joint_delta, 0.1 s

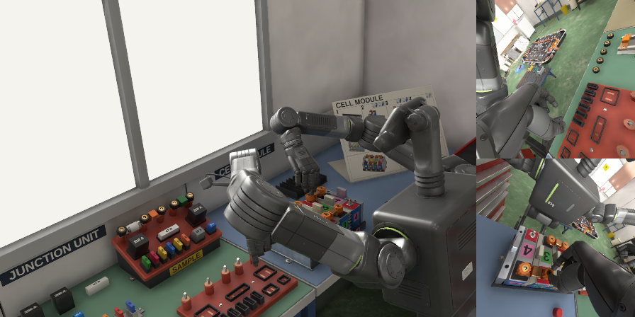R joints 110 14 -79 70 134 -110 -92, 444 -24 993, -1 1 -100, -95 30 1, 1, tips 15 35 124, 16 58 126, 6 43 74, -10 40 66, -21 39 59. L joints 165 46 -143 113 133 -115 -170, 328 332 1004, 0 0 -100, 83 -56 0, 20, tips 15 -22 124, 15 -71 126, 7 -43 74, -10 -40 66, -22 -39 59. Torso joints 174. Base. Camera -412 1020 1724, 68 -61 -41, -69 -72 -8

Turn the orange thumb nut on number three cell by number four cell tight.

R502493499495494485486501t500501501i500500500m500500500r500500500l500500500 L500499500500501501501501t500500500i500500500m500500500r500500500l501500499 B500500500
